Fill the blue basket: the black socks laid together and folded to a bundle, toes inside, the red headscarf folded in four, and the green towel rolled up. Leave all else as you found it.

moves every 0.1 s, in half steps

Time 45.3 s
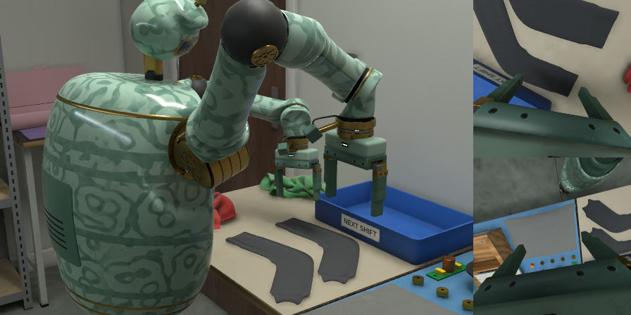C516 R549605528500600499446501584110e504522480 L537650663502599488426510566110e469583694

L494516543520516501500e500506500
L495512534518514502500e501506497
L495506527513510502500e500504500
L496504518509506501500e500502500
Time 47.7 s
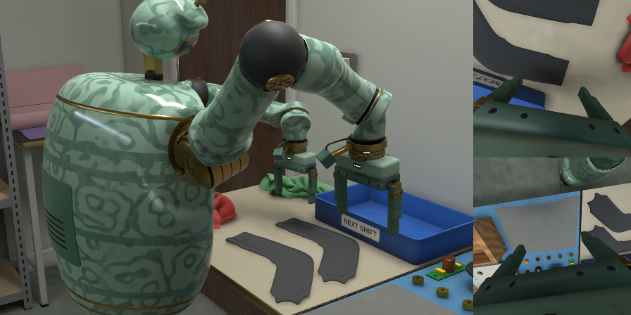C516 R556615528506600506437498578110e510530475 L535653670500600499432500573110e469585694

R534546507510482488500
R538550512512480485500
R540550517514476480500
R543548525515472476500e527554480
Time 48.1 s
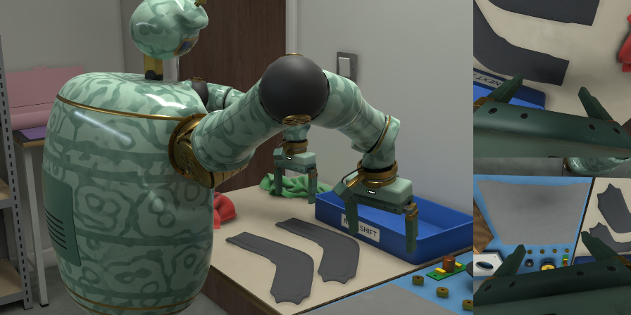C516 R564625531515597517425500567110e517541469 L535653670500600499432500573110e469585694

R546542534517470471500e526554482
R552534543518466466500
R555520553520462461500
R556506561522460454500
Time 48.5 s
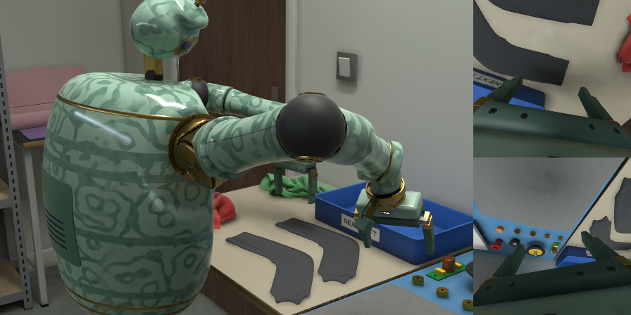C516 R575632541531588535412512546110e523553466 L535653670500600499432500573110e469585694

R557490571524456447500
R554474580521452441500
R546460588521448435500
R533448592522446431500
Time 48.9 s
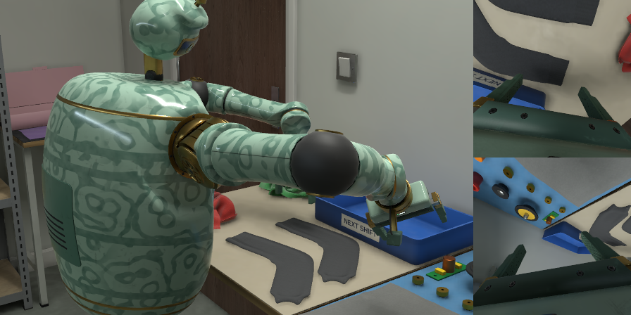C516 R586627558546564561413545518110e527566465 L535653670500600499432500573110e469585694

R517440596521444429500
R499436598520440425500
R477436597519438423500
R458438596517436422500
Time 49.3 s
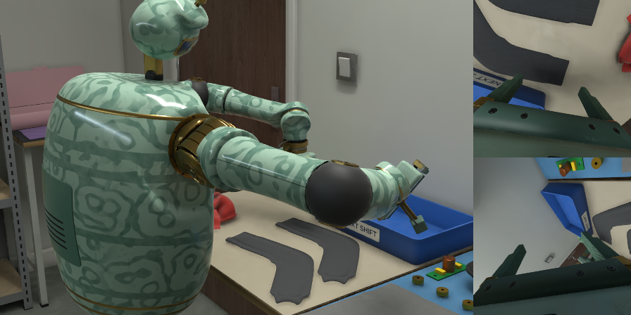C516 R584614578538531587445583495110e533577467 L535653670500600500432500573110e469585694

R437444592515436418500
R421454588513434419500
R406466581513432417500
R395484567511430418500e541534545
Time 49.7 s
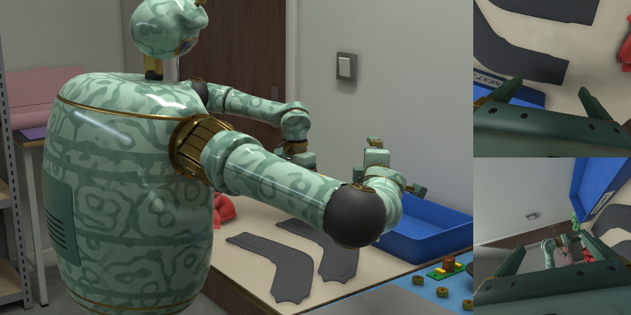C516 R567607595504510599505599490110e540588473 L535653670500600500432500573110e469585694

R386502556509430418500e540530545
R384516544509430418500e538528548
R386536530506430421500
R395550516504430422500
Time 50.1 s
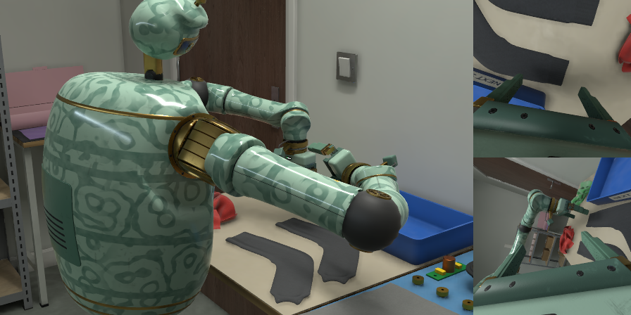C516 R544612604462515591558580512110e547594483 L535653670500600500432500573110e469585694

R409562507502432423500
R425572497499432426500
R443578490495434427500
R460582484494438430500
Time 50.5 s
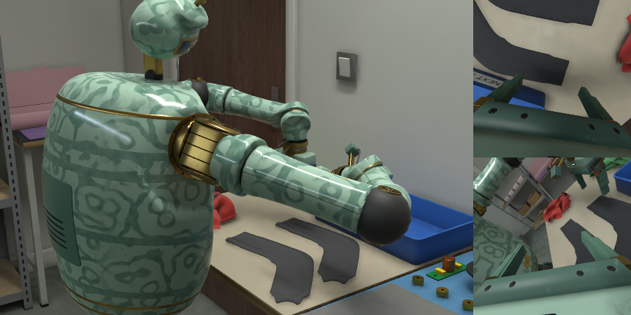C516 R530627603438543566578543545110e554597494 L535653670500600500432500573110e469585694

R481580481493440432500
R497576480490444436500e526494554
R512568481487448439500e523494553
R525562480486452443500e520490550
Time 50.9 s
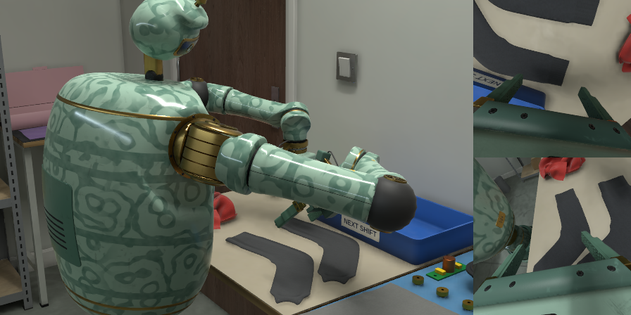C516 R530643599444574538567514573110e559596505 L535653670500600500432500573110e469585694

R536552483487456445500e518486549
R541542485486460448500e515486548
R545532488485466452500e514484544
R548524491486470456500e510486541
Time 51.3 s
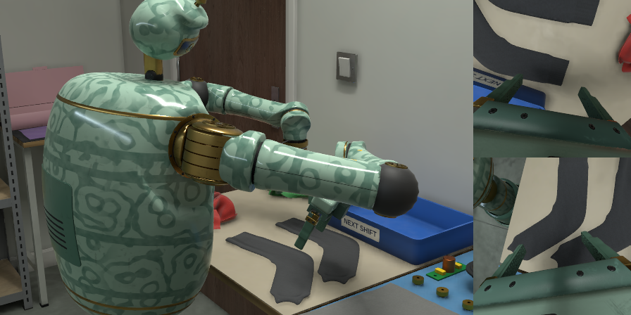C516 R539651596466593517547501588110e563593515 L535653670500600499432500573110e469585694

R549518493486474460500e508486535
R545510495487478464500e508486533
R540504498489482470500e506486528
R535502498491484474500e504488524
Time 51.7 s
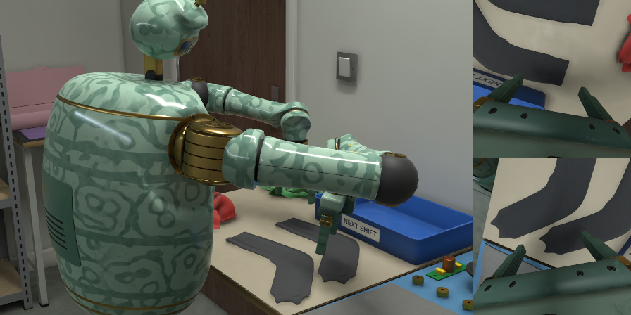C516 R549653595487599505533500595110e564591521 L535653670500600499432500573110e469585694

R530498500492488477500e503488520
R523498500493490481500e504492516
R517498500495492487500e502494512
R511498500497496492500
